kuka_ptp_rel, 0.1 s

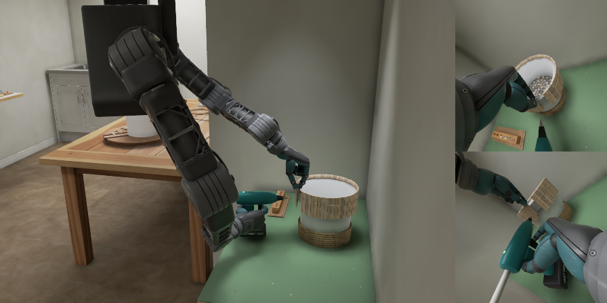R joints 29 27 -107 79 -94 -52 -131, 339 59 115, 13 99 -8, 99 -14 -4, 34, tips 14 16 124, 14 84 125, 6 45 62, -10 43 56. L joints 43 28 -79 104 8 -81 84, 484 38 196, 4 0 -100, -99 -11 -4, 0, tips 15 -40 124, 16 -55 125, 7 -45 63, -10 -43 56. Torso joints 665. Camera 137 -1215 735, 9 95 -31, 99 -10 -2

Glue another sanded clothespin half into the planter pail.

R: GRIP(18.5)
L: PTP_REL {A1 -0.19, A2 0.23, A3 -0.33, A4 -0.14, A5 -0.98, A6 0.71, A7 0.27}
